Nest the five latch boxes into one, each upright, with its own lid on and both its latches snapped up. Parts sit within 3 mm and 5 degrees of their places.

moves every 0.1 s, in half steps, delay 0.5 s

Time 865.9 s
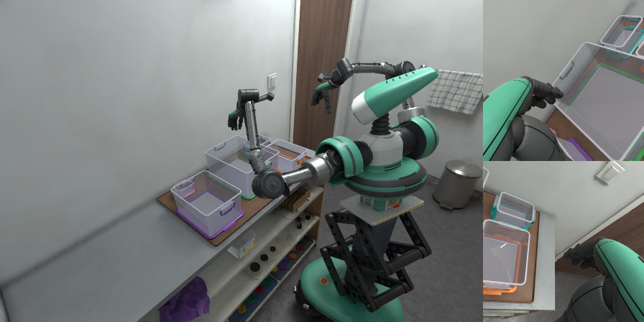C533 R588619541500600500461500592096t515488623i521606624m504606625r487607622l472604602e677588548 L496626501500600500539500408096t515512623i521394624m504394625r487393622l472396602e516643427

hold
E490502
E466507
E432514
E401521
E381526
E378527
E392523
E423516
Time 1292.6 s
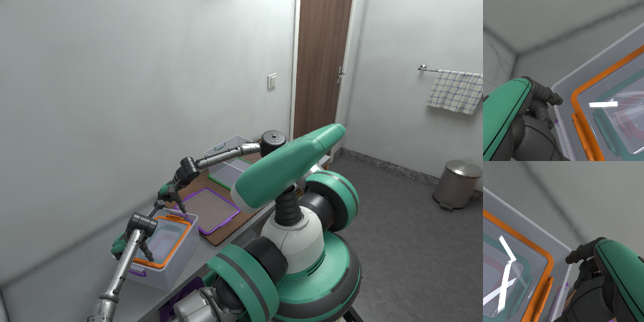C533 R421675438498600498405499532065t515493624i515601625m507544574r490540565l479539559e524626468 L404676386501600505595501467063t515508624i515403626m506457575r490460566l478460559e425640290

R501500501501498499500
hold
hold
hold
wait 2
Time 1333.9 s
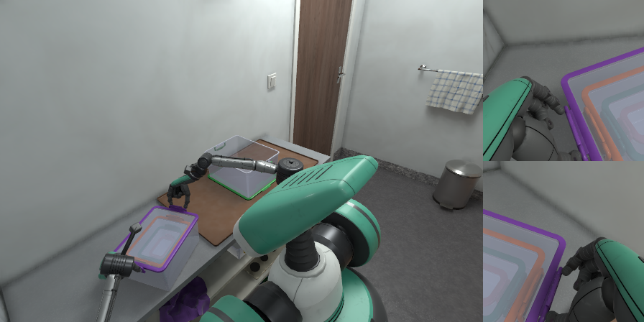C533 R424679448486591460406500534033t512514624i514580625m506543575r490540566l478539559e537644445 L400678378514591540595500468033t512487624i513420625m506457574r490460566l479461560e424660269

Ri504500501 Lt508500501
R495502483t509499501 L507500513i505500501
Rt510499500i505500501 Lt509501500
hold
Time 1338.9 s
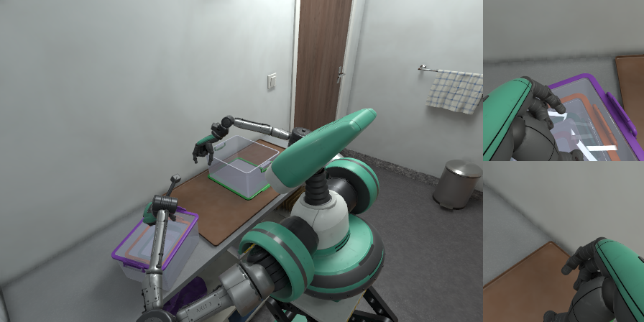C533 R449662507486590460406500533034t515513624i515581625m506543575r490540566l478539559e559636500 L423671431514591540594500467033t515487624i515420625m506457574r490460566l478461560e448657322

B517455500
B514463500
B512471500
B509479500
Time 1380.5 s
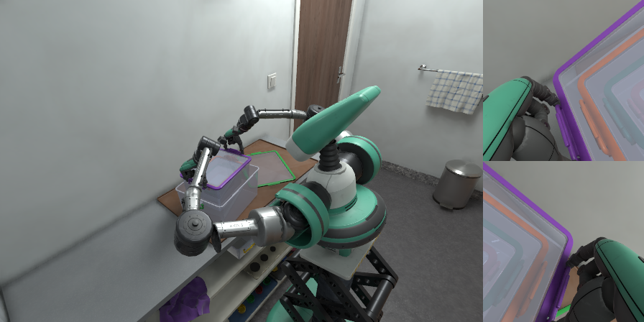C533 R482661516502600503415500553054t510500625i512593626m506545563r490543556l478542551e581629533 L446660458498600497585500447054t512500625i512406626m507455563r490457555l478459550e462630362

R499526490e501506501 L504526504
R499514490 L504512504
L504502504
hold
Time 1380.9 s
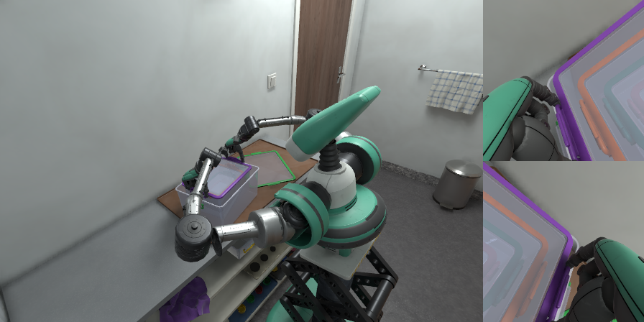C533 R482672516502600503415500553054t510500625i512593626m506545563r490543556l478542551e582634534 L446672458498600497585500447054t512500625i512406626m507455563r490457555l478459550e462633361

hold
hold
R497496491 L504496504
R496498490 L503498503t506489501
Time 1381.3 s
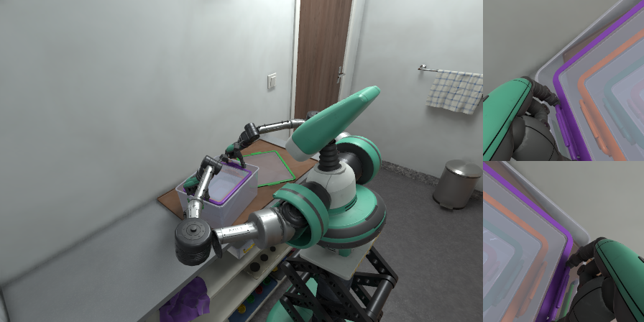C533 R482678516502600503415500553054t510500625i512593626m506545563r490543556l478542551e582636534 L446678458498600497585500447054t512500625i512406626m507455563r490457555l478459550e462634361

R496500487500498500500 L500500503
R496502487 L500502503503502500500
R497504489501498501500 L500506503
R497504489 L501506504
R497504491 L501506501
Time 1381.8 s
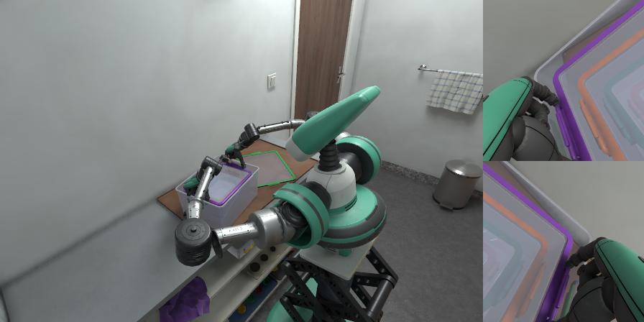C533 R482678516502600503415500553054t510500625i512593626m506545563r490543556l478542551e582636534 L445678458498600497585500447054t512500625i512406626m507455563r490457555l478459550e462635360

R497506494 L500508500
L499508499
R499504496 L499506499
L499506499
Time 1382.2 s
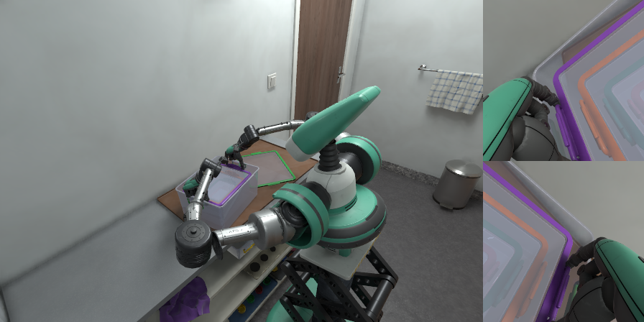C533 R481680515502600504416499554054t510500625i512594626m506545563r490543556l478542551e581636534 L445680458498600498585501447054t511500624i512407626m507455563r490457555l478459550e462635360

Lt503488501
hold
hold
R500502494 L500504500
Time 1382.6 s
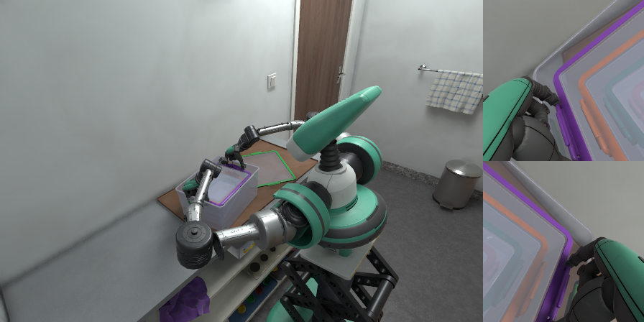C533 R481680515501600504415499553054t511500625i513594626m506545563r490543556l478542551e581636534 L445680458498600498585501447054t513500625i513407626m507455563r490457555l478459550e462636359

R500498494 L500500500
R500494494 L500496500
R500492494 L503494500
R503494494500498500500 L506494500
R506496494 L508496500500500500500
R504498496 L508500500
R501500496 L507502502
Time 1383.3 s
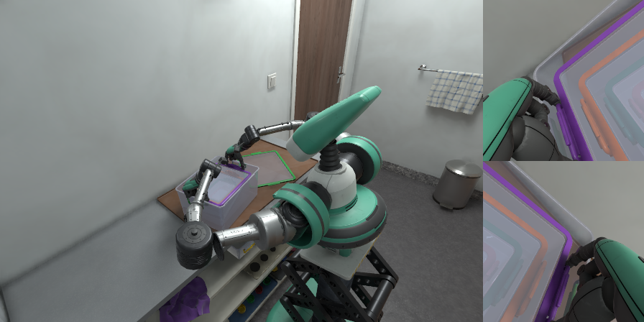C533 R482680515502600504415499553054t511500625i514594626m506545563r490543556l478542551e581636534 L444680457498600498585501447054t513500625i514407626m507455563r490457555l478459550e462636359

hold
L501502501
hold
hold
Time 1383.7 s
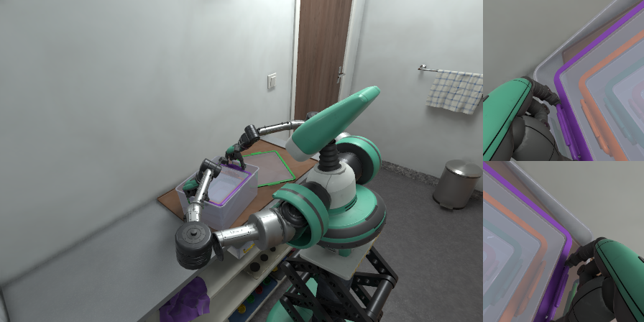C533 R482679515502600504415500553054t512500625i514594626m506545563r490543556l478542551e582636534 L445679457498600498585501447054t513500625i514406626m507455563r490457555l478459550e462636359

R500498497 L501500501
R500496497 L503498503
R500494497 L503494503
R500492497 L504494501
R501494499 L506496503
R501496499 L506498503
R501500499 L504500504
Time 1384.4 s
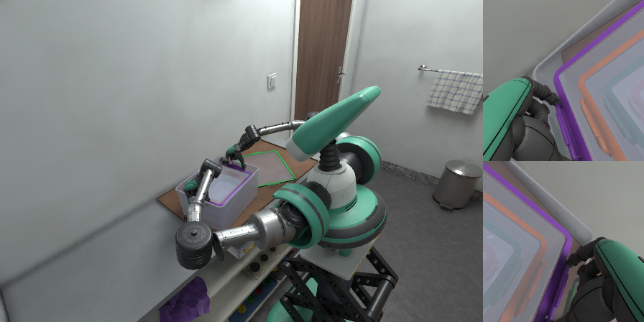C533 R482679515502600504415500553054t512500625i514594626m506545563r490543556l478542551e582636534 L445680457498600498585501447054t513500625i513406626m507455563r490457555l478459550e462636359

R500500497 L503500503
hold
hold
hold
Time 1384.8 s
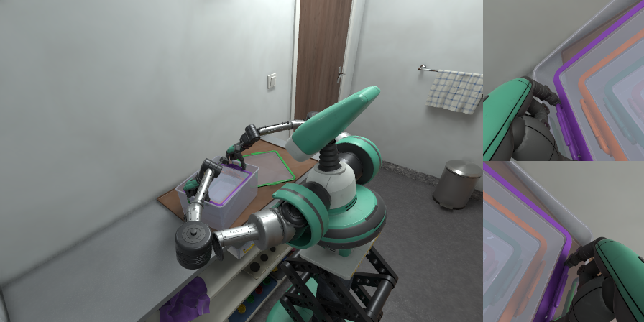C533 R483679516502600504415500553054t512500625i514593626m506545563r490543556l478542551e582636534 L446679458498600498585501447054t513500625i513406626m507455563r490457555l478459550e462636359

Rt501505501i501494501 Lt501495501i501505501
Rt500501500i500500501 Lt501500500i500501500
Rt500499500i500501500 Lt500501500i500499500
Rt500498500i500501500 Lt500501500i500498500
R500500497i501501500 Lt501502500i501498500
Rt501498500 Lt501503500i501497500
Ri502503499 Lt501504500i501497499
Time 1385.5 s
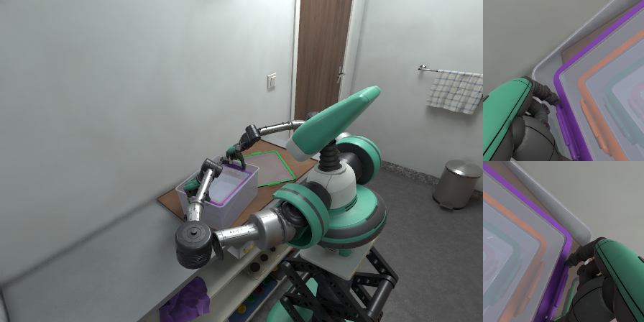C533 R483679516502600504415500553055t512499625i514594626m506545563r490543556l478542551e583637534 L446679458498600498585501447055t512500625i513406626m507455563r490457555l478459550e462636359

Rt501498500 Lt502504500i501497499
hold
Ri502503499 Li502497499
hold
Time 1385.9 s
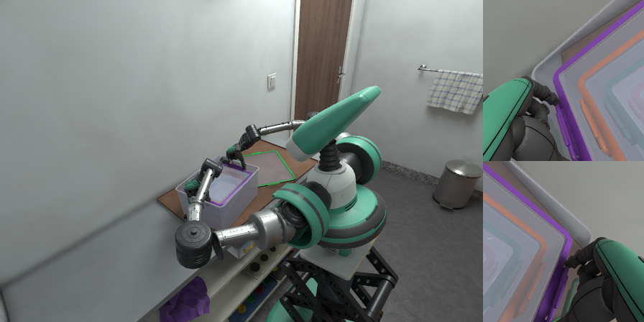C533 R483679516502600504415499553058t511497625i513595626m506545563r490543556l478542551e583637534 L446680458498600498585501447058t511502624i512404626m507455563r490457555l478459550e462636360

R501498499i502505499 L501498499t503501500i502496499
R501492499 L501492499i502495499
R501482499 L501484499t503500500
R501468499500498500500 L503470500e501484501
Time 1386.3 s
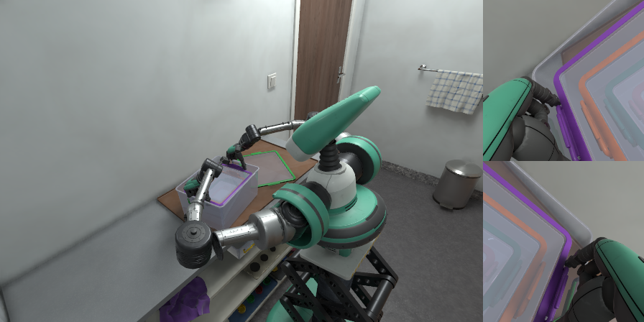C533 R483679516502600504415499553060t512495625i514595627m506545563r490543556l478542551e583636534 L446679458498600498585501447061t512505624i513403626m507455563r490457555l478459550e462636360

R501456499m500500502r500499501l500499501 L501454501
R501452499t501498500i499501500m500499506r500499502l500500503 L500450500t500502500i500501500m500501504r500501504l501502502
R500462500t502498500i499502500m500498507r500498506l500499504 L500462497m500500506l501502505
R499472501t502498500m500499507r500499504l501498506 L499472499m500500506r500502507l500501504
Rt502499500m500500506r500498507 Li500499500m500500506r500501504l500501506
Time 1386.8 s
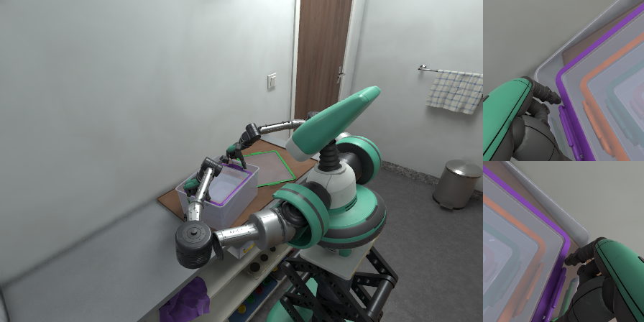C533 R483676516502600504415500552062t512495625i516599626m506545563r490543556l478542551e583635534 L446676458498600498585501447064t514505624i514399625m507455563r490457555l478459550e462635359

Ri500502500l500499502 Lm500501505
Rr500499504l500500502 Lt501500500m500501504r500500502l501500504
Rm500500501 Lr500500502l501500502
Rr500500501 Lr500500502
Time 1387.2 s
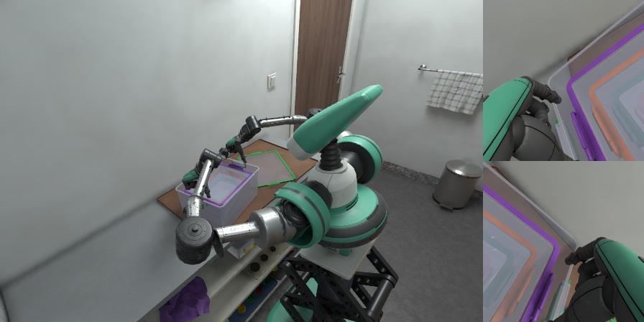C533 R483668515502600504415500552063t514493625i515600626m506543570r490541560l478541555e582631533 L446668457498600498585501447065t514508624i514400625m507455568r490459560l478460554e462632360

Lr500500502
R500498500l501499501 Lm500500501r500500502
hold
hold
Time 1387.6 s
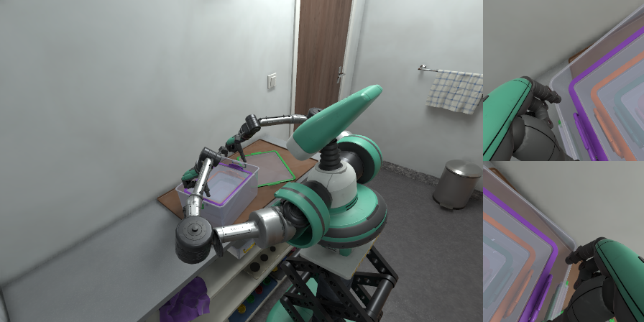C533 R483668515502600504415500552065t515493624i515601625m506544574r490540565l478540559e582631533 L446668457498600498585501447065t515507624i514399625m507456574r490459564l479461559e462632360

L499500499
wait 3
R500494500 L501492499
R500488500 L501486499
R501482499 L500482500
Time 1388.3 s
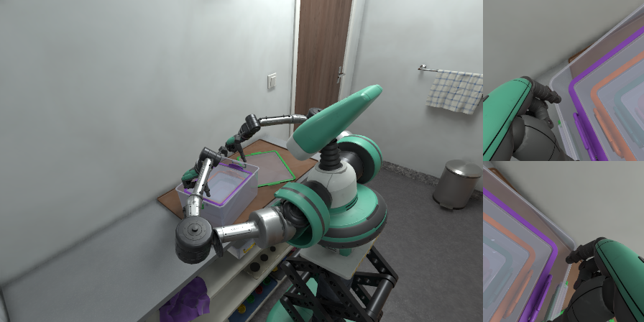C533 R483667515502600504415500552065t515493624i515601625m506543574r490540566l479539560e582631533 L446668457498600498585501447065t515507624i514399625m507456574r490460566l479461559e462632360

R501482499 L500482500
R500482500 L500482500
R500484500 L500484500
R500490500
hold
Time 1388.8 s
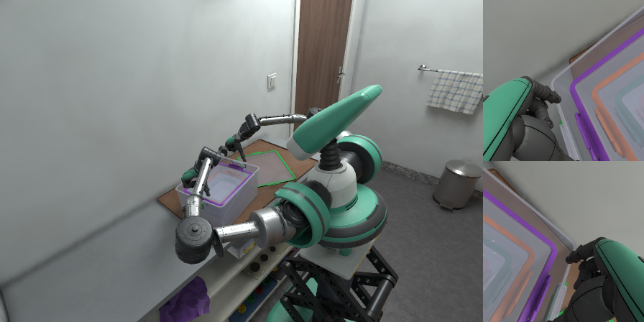C533 R483666516502600504415500552065t515493624i515601625m506543574r490540566l479539560e582631533 L446666457498600498585501447065t515507624i514399625m507456574r490460566l479461559e462631360

hold
hold
hold
hold
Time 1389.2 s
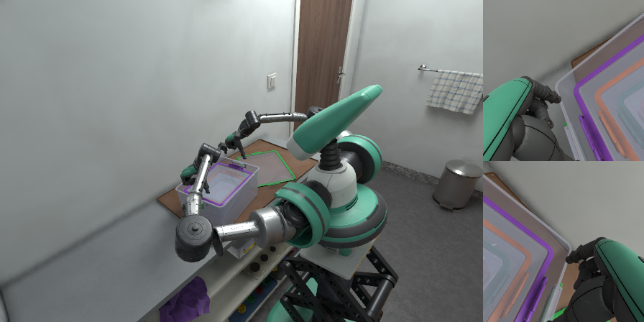C533 R483662515502600504415500552065t515493624i515601625m506543574r490540566l479539560e582630533 L446663457498600498585501447065t515507624i514399625m507456574r490460566l479461559e462631360

R500500497
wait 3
B499497500
B495488500
B491475500
L510494504 B487465500
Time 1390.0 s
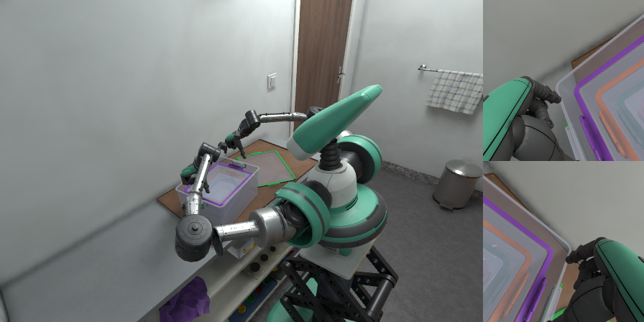C533 R483663515502600504415500552065t515493624i515601625m506543574r490540566l479539560e582630533 L446663457498600498585501447065t515507624i514399625m507456574r490460566l479461559e462631360

B486462500
B488466500
B492476500
R489502494 B496490500
hold
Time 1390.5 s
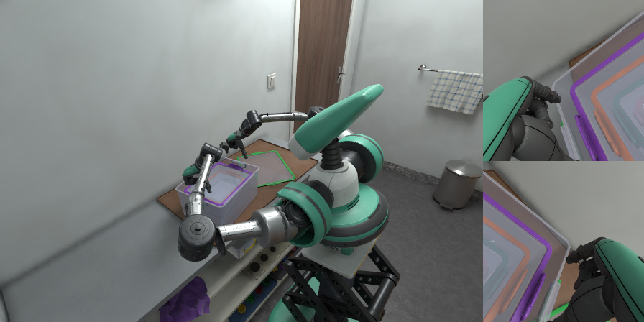C533 R488663518502600504415500552065t515493624i515601625m506543574r490540566l479539560e590630537 L451663460499600498585500447065t515507624i514399625m507456574r490459566l479461559e471631364

hold
hold
hold
hold
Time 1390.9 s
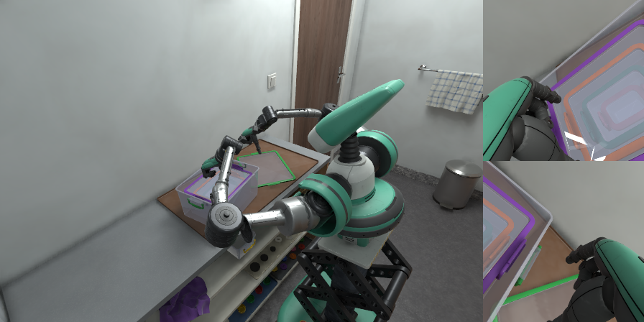C533 R503662525501600503415499552065t515493624i515601625m506543574r490540566l479539560e601630542 L466662467497600498585501447065t515507624i514399625m507456574r490459566l479461559e481631370

hold
hold
hold
hold
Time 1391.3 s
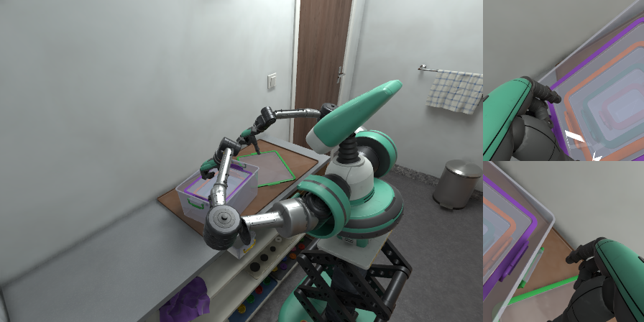C533 R501663524502600504415500552065t515493624i515601625m506543574r490540566l479539560e600630542 L464663466498600498585501447065t515507624i514399625m507456574r490459566l479461559e481631369

hold
Lt500501500i501499500
Li501498500
Lt500503499i501497499
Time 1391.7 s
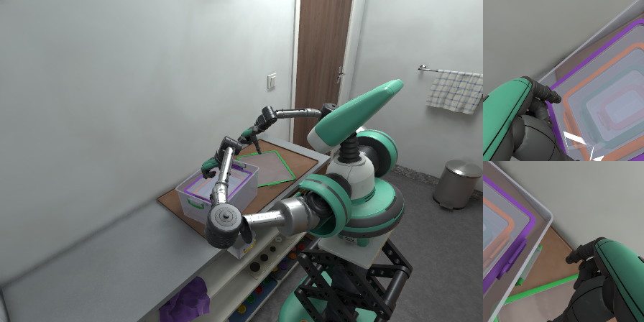C533 R501663524502600504415500552065t515493624i515601625m506543574r490540566l479539560e600630542 L464663466498600498585501447065t515507624i514399625m507456574r490459566l479461559e481631369

Lt500503499i500496499
Lt500504499
hold
hold
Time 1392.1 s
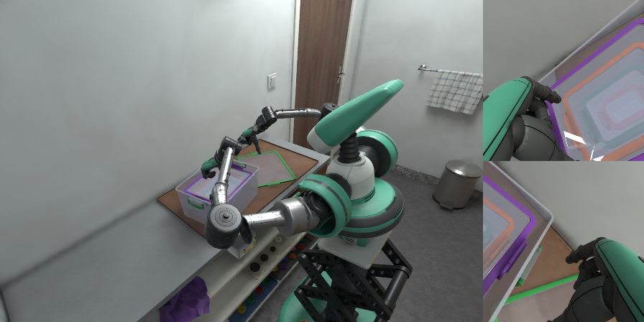C533 R501663524502600504415500552065t515493624i515601625m506543574r490540566l479539560e600630542 L464663466498600498585501447066t515508624i515398625m507456574r490459566l479461559e481631369

hold
hold
hold
hold
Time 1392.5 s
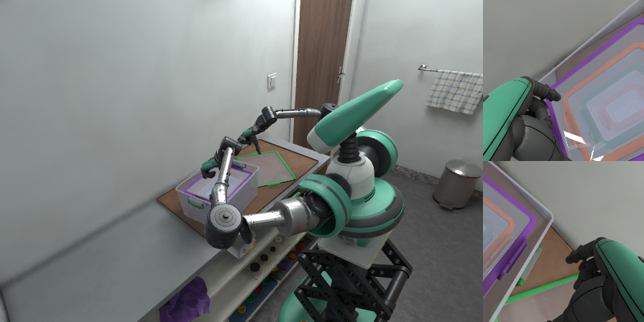C533 R501663524502600504415500552065t515493624i515601625m506543574r490540566l479539560e600630542 L464663466498600498585501447072t515513623i515395624m507456574r490459566l479461559e481631369

hold
Rt500499500
Ri500501500
Rt500497499i500503499
Rt500496499i500503499
Ri500502499
hold
hold
Ri500504499
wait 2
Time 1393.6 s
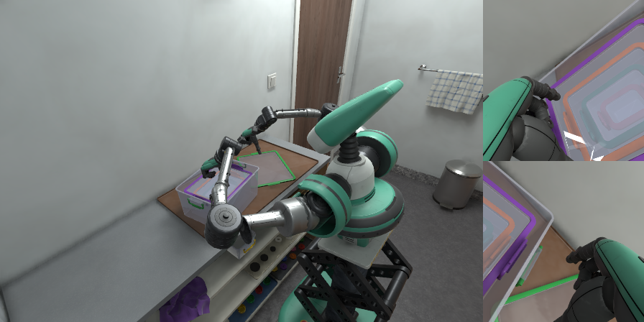C533 R501663524502600504415500552069t515488623i515602625m506543574r490540566l479539560e600630542 L464663466498600498585501447072t515513623i515395624m507456574r490459566l479461559e481631369

hold
hold
hold
hold
hold
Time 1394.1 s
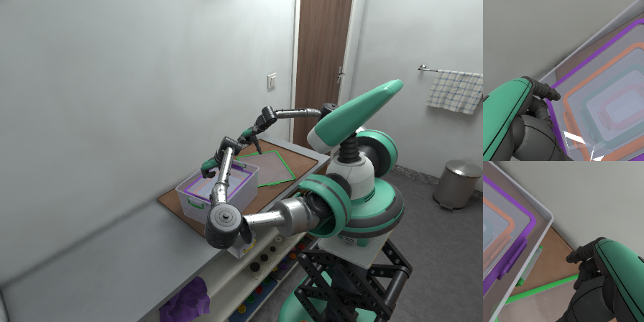C533 R501663524502600504415500552071t515488623i515604624m506543574r490540566l479539560e600630542 L464663466498600498585501447072t515513623i515395624m507456574r490459566l479461559e481631369

hold
R501504507t500508501i500496501 L510498507500504500500t500494502i500509502
R503508514500502500500t500514501i500490501 L521496516500508500500t500488502i500515502
R505514526500504500500t500515500i500488501 L538494530500512500500t500487501i500516498
R506520535499506501500t500512495i500491500 L553492543500516500500t500489500i500511493
R509528547499506501500t500511488i500491491 L568492556501522499500i500510486
R510534557500508500500t501511484i500490486 L578492564501526499500i501511485e492478558
R510538565500508500500t501509487i501489483 L581492566501528499500t500500497i501510489e495474564
R512540570499508501500t501507493i501490489 L582494568501528499500t500496494i501505495e496476565
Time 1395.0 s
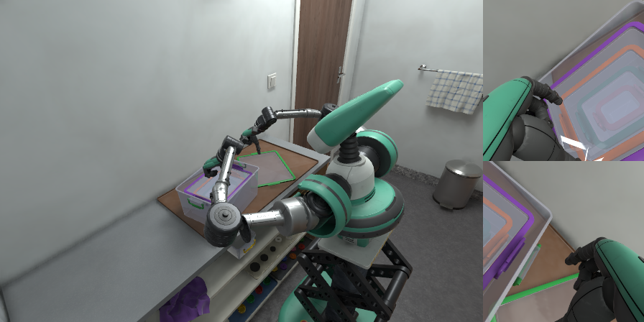C533 R502664527502600504415500553053t515500624i515594626m506543574r490540566l479539560e601631542 L469662469498600498582501442056t515504625i515409625m507456574r490459566l479461559e480630372

R513542571499510501500t500504497i501494495 L584496567501528499500t501489486e497484569
R512542570500510500500t500503499 L584498567501528499500t500488484i500503500e502486574
R512542570500510500500t500501499 L584500567500528497500t500490487e504488574
R512540570500510503500t500503499i500497499m500500499r500500499l500500499 L582500568501528499500t500495497i500501500e510486577
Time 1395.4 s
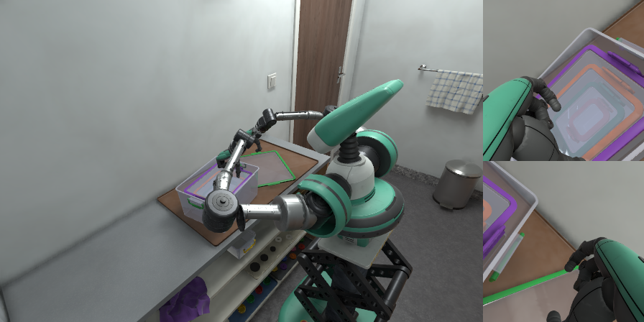C533 R503671538502600503418500558033t516514609i515580613m506543574r490540566l479539560e606634544 L484660482498600499570501429042t515496624i516423609m507456574r490459566l479461559e478625384

R513542568500510503500t500501500i500498500m500500501r499500500l500501500 L581502566501528499500t500500501i501504499m500500499r500500499e511490572
R513538568501510501500m500500501 L578506564501528499500t501499499i500501500m499500500r500501500e516492571
R513544568500510500500t501503500i501496499m500500499r500500499l500500499 L568524554501524499500
R512544570500510500500t500499500i500499500m500501500r500500501l500499500 L556544543501520499500t500500497r500500501
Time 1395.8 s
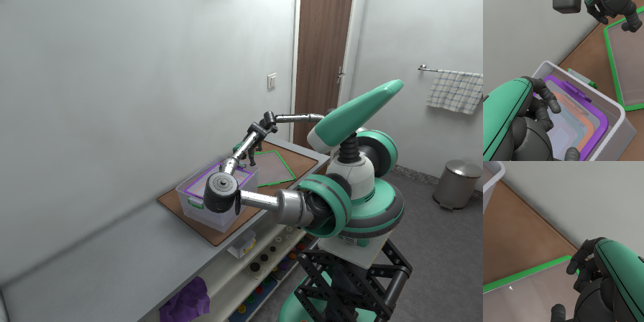C533 R506680553502600502423500563025t516519607i516575608m506543574r490540566l479539560e610639546 L502660497499600499554500416027t516484609i516427608m507456574r490459566l479461559e479622399

R510540571499508501500t500502499i500497499m500500499r500500499l500500499 L539564535501514499500t500497499i500499500
R512540570499508501500t500501500i499502501m500500501r500500501l500500501 L529582525501510499500i501502499m501500499r500499500
R512542570500510500500 L524596516501508499500t500499500i500499500m501500500e501538527
R512540567501510501500 L520602512i500501500e501538524
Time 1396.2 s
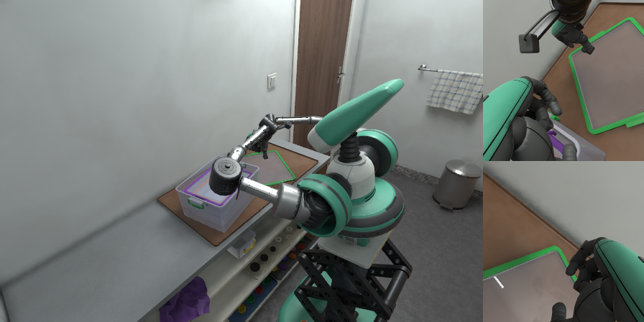C533 R508689568501600501427500569023t516520606i517572607m506543574r490540565l479539559e612643546 L518662510499600499536499407024t516481608i517429608m506456574r490460566l479461559e482620415

R510538565501510501500t500499500 L517604512501504501500t500499500i499499501e501544524
R510536560501508501500 L515602513501506501500e502546523
R509530550500506500500 L514590512501506499500i500499500e505546523
R508522540500506500500 L514574509501504499500e505538517
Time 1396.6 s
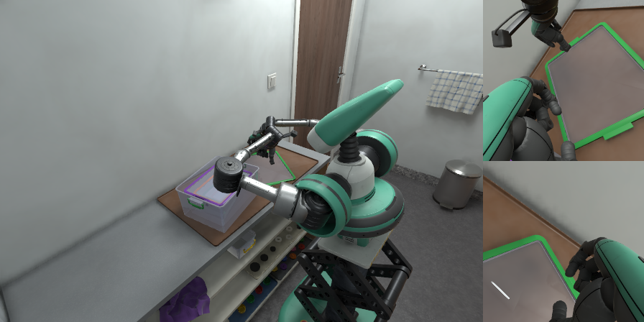C533 R510698583501600500432501573020t516522606i517572608m506544574r490540566l478539559e611647546 L526679516500600499528499404021t516479607i517429607m506456574r490460566l479461559e482627423

R504516527 L510554504e505528514
R501508518501504501500 L506534503500502500500
R501506507 L503518500500502500500
L500504500
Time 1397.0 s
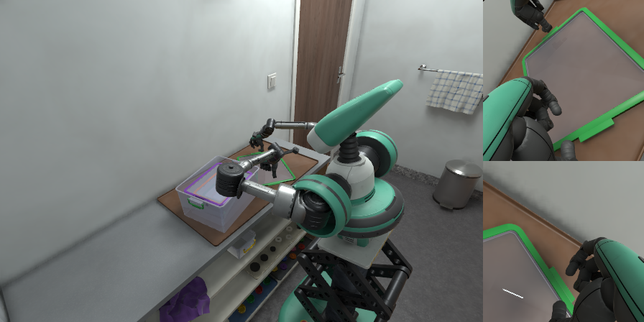C533 R513706596500600500437500577022t516521606i517572608m506544574r490540566l478539560e607650545 L529700519500600500524500403021t516478607i517428608m507456574r490459566l479461559e483637428

hold
hold
hold
hold
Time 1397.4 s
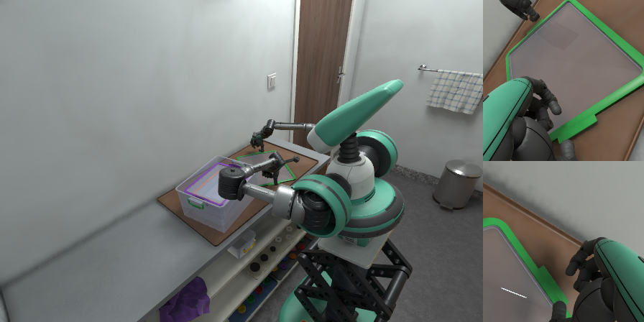C533 R513709600500600500439500579022t516521606i517572608m506544574r490540566l478539560e605652544 L530709520500600500522500403021t516478607i517428608m507456574r490459566l479461559e484641430

R501498501 L499498501
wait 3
R500506497500498500500 L501504504
R501514496 L501510507
R500524497 L501518507500498500500
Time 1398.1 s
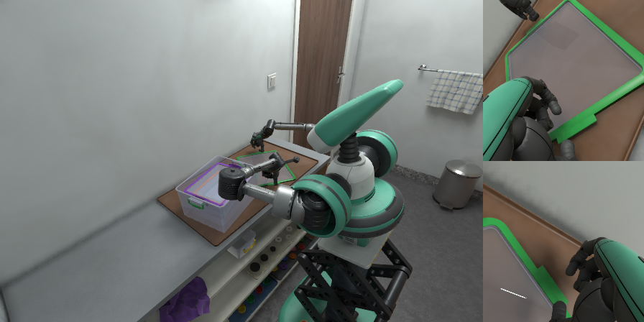C533 R513709601500600500439500579022t516521606i517572608m506544574r490540566l478539560e605652544 L530709520500600500522500403021t516478607i517428608m507456574r490459566l479461559e484641430

R497530500 L503524506
R493528501499498501500 L501526504
R491522506 L501522501
R493514504500500500500 L500516500
R494508503 L500510497
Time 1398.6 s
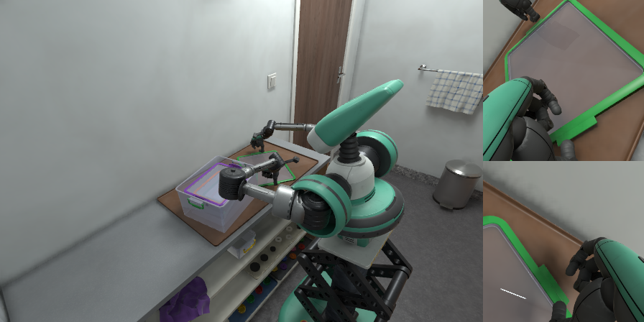C533 R513711600500600500438500578022t516521606i517572608m506544574r490540566l478539560e605653544 L530710521500600500523500403021t516478607i517428608m507456574r490459566l479461559e485642431

L499504499
hold
hold
R499504501
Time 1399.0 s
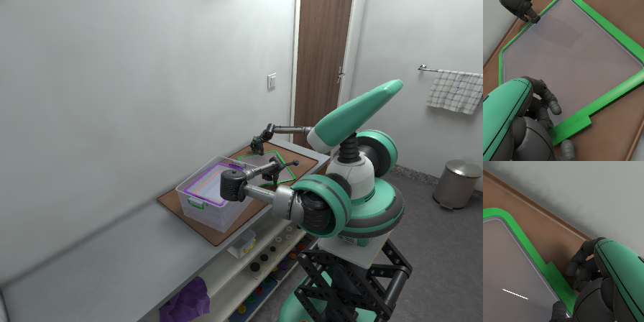C533 R512716601500600499437500578022t516521606i517572608m506544574r490540566l478539560e602655543 L531715522500600500523500403021t516478607i517428608m507456574r490459566l479461559e485645432

R497504503
Rt501501501
hold
R500504500 Li499499502
hold
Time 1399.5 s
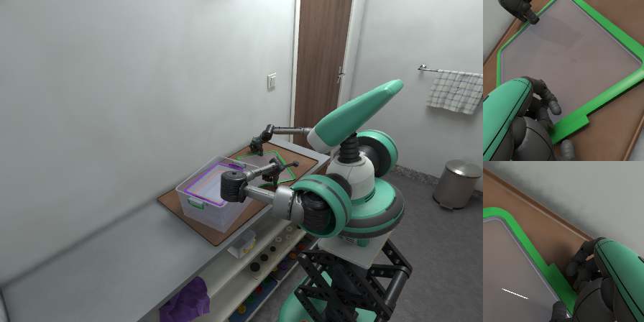C533 R511717601500600500438500578022t516521606i517572608m506544574r490540566l478539560e601655542 L530716522500600500523500403021t516478607i517428607m507456574r490459566l479461559e485646432

Rt500502501i500497500 Lt501497500i500502501
Rt500504501i501495500 Lt501495500i501505501
Rt500504500i501495500 Li501505500
Ri501495500 Li500505500
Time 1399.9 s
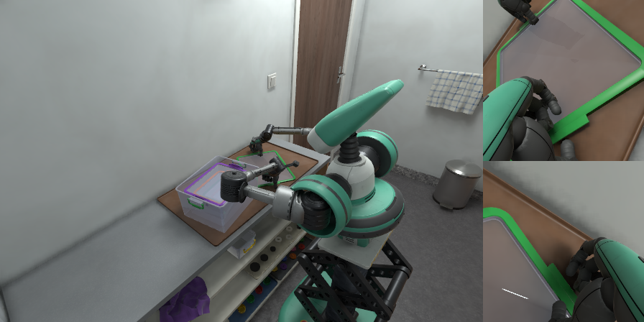C533 R511717601500600500438500578021t517522606i517572608m506544574r490540566l478539560e601655542 L530716522500600501523500403021t516478607i517428607m507456574r490459566l479461559e485646432

Rt500499500i501495500 Lt500498500i500505501
Rt499497501i500495500 Li500504501
Rt500499500i500499499 Lt500498500i500504501
Rt500503500i500498499m500500499r500500499l501500499 Li500505500
Rt500507499i500497498m500500497r500500497l501500497 Lt500500499i500501500
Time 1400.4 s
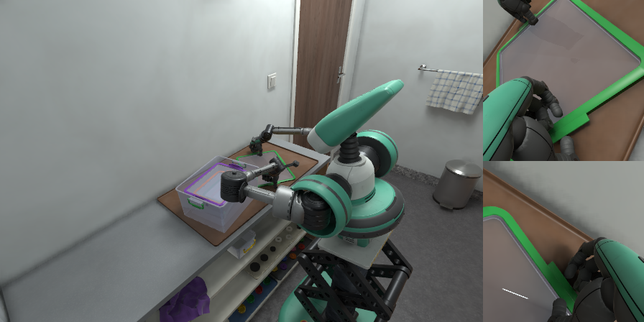C533 R511717601500600499438500578015t517525606i518567608m506544574r490540566l478539560e601655542 L530716522500600500523500403014t517474607i518433607m507456574r490459566l479461559e485646432

Rt500507498i501494497 Lt500497498i500503498m500500498r500500499l500500499
Rm500500497r500500497 Lt500494497i501506497m500500497r500500497l501500497
Rt499507498i501492497m500500497r500500497l501500497 Li501507497
Rm500500497 Lt501494498i502508497m500500497r500500497
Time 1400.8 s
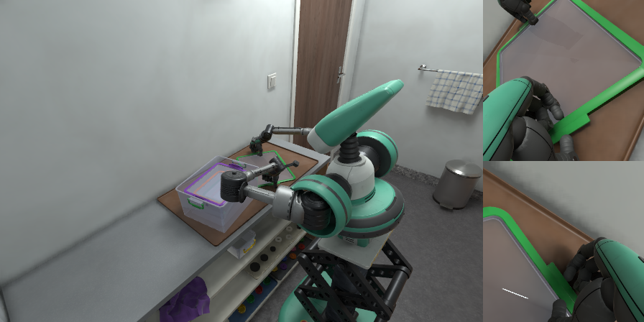C533 R511717601500600499438500578015t517524606i518564608m506544574r490540566l478539560e601656542 L530716522500600500523500403010t517472607i518437608m507456574r490459566l479461559e485646432

R501502504m500500497r500500497 L500500497m500500497r500500497l501500497
R501500504m500500497r500500497l500500498 L500498497m500500497
R501494504 L501492499m500500497r500500497
R503488503m500500497r500501497l500501498e504488504 L501484499i501509496m500500497r500500497l500500498
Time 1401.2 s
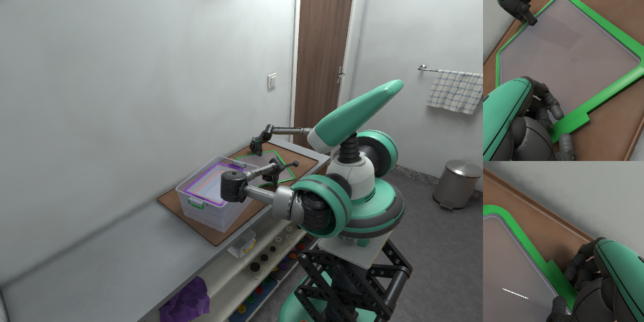C533 R511717601500600499438500578012t519527606i518564607m506544570r490540562l479539556e601655542 L530716522500600500523500403009t517470605i518436607m507456572r490460564l479461557e485646432

R503476503 L501474499e499480499
R501466501m500500497l500501499 L500468497m500500497r500499497l500499498
R500462500 L501468499
R501464501m500501498r499501499l500501499 L501470499
